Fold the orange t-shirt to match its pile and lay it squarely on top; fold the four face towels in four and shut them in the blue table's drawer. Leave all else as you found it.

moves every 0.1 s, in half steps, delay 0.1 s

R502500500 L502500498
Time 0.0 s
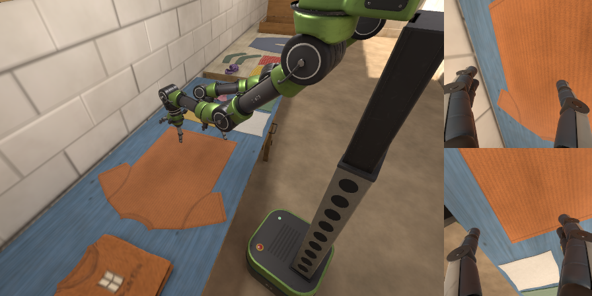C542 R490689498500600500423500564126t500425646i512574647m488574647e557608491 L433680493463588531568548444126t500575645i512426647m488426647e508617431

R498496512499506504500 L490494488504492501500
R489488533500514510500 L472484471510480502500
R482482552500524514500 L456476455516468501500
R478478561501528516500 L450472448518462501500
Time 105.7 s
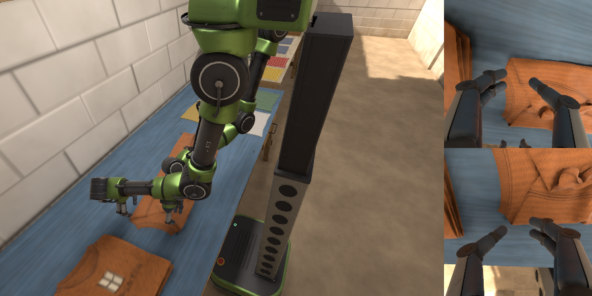C542 R448709384500600500524500597036t500473646i512526647m488526647e519636453 L399710394500600500526500597036t500527645i512474647m488474646e480639372

R465504565500490500500 L501520504
R465502565500490500500 L502520502
R465502565500490500500 L504520503
R465504565500490500500 L504518503
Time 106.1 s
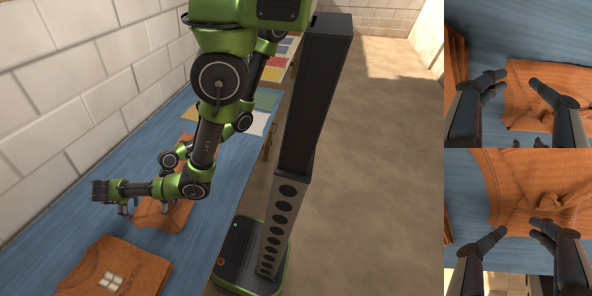C542 R442709396500600499518501598036t500473646i512526647m488526647e518636456 L399713394500600500525500597036t500527645i512474647m488474646e479639372

R465504565500490500500 L504520503
R463504565502490500500 L502520502
R464504563502490500500 L502520502
R464504563502490502500 L502520502
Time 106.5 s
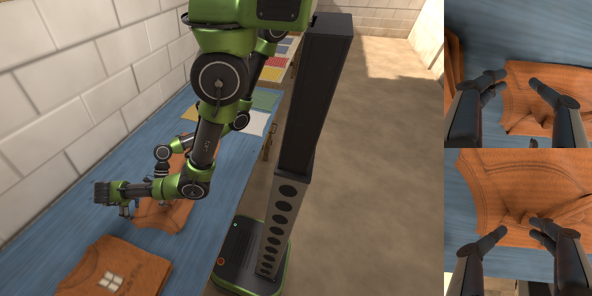C542 R435709407500600500512500599036t500473646i512526647m488526647e514636459 L400717395500600500525500597036t500527645i512474647m488474646e478639372

R468506562500490500500 L504520503
R477514545 L504518503
R486522524 L504518503
R495530507 L502518500
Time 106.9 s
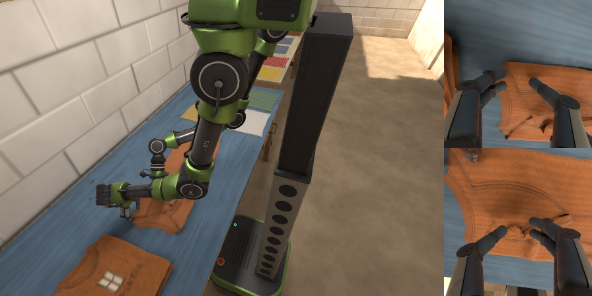C542 R430711415500600499507501600036t500473646i512526647m488526647e511635460 L400720395500600500526500597036t500527645i512474647m488474646e477638372

R498534502 L502518500
R498534502 L502518498
R498534502 L502516500
R498534502 L502518500
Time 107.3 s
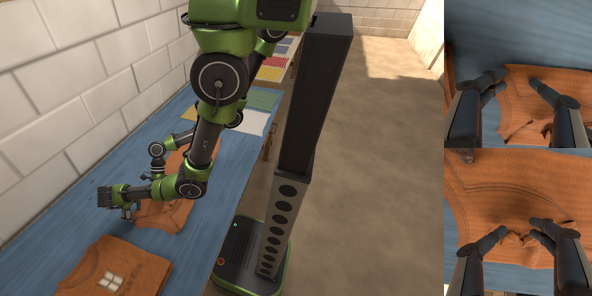C542 R430717415500600500507500600036t500473646i512526647m488526647e508634460 L400723395500600500526500597036t500527645i512474647m488474646e476638372

R498532502 L502516500
R500522502 L502512500
hold
R502504500
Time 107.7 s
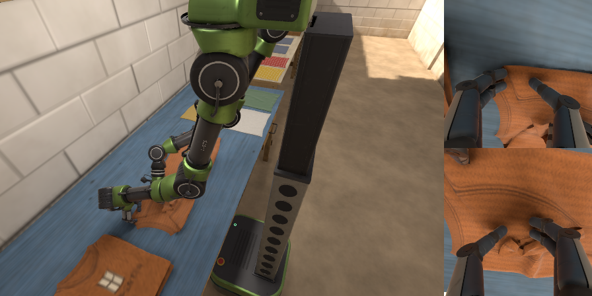C542 R429721416500600500507500600036t500473646i512526647m488526647e506633459 L400725395500600500526500597036t500527645i512474647m488474646e475638372

hold
Lt500501500
R504502501
R512502500
R524502502
R532502501
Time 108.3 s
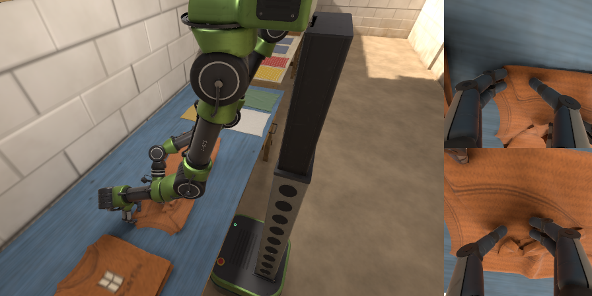C542 R430721416500600500507500600036t500473646i512526647m488526647e507633459 L400725395500600500526500597036t500527645i512474647m488474646e475638372

R534504501 Lt500501501
R534504501
R534504501
R534502501
